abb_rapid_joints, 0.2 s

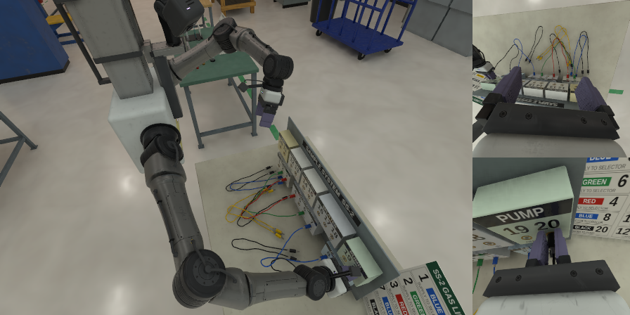R joints 41 84 -72 81 -139 -3 47, 524 -651 226, 88 -1 -47, -1 -100 0, 15. L joints 117 -2 -97 80 140 -79 64, 401 -165 524, -34 -21 -92, 17 94 -28, 94. Torso joints 511. Base. Camera 174 -768 1033, 13 66 -74, 96 -26 -6
T_ROB_R: MoveAbsJ [41.5,83.9,-71.8,81.5,-139.1,-3.3,47.5], vmax, fine, tool0;
T_ROB_R: g_MoveTo 14.6;
T_ROB_L: MoveAbsJ [116.7,-2.5,-97.0,79.6,140.1,-79.1,64.3], vmax, fine, tool0;
T_ROB_L: g_MoveTo 94.0;
Set_torso [510.6];
Set_base [0.0,0.0,0.0];

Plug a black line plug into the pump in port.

T_ROB_R: MoveAbsJ [40.9,83.8,-71.3,81.4,-138.7,-3.6,47.1], vmax, fine, tool0;
T_ROB_R: g_MoveTo 29.6;
Set_base [-0.2,0.0,0.0];
